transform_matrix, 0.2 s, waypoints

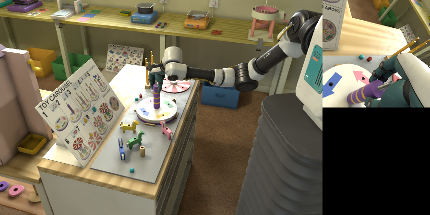R 458 -515 951, 1 1 -100, 45 -90 0, 24, tips 16 25 124, 24 64 125, 6 64 125, -10 42 56, -22 42 51. Base. Camera 559 622 1652, -9 -81 -58, -99 11 0
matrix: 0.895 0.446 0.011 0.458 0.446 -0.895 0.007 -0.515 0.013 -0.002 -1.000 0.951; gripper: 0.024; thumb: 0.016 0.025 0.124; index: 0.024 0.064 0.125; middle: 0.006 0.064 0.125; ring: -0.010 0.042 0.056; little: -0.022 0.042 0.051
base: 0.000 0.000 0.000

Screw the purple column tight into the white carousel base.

matrix: 0.999 -0.036 0.000 0.457 -0.036 -0.999 0.004 -0.515 -0.001 -0.004 -1.000 0.951; gripper: 0.010; thumb: 0.015 0.035 0.122; index: 0.023 0.058 0.123; middle: 0.005 0.058 0.123; ring: -0.011 0.042 0.057
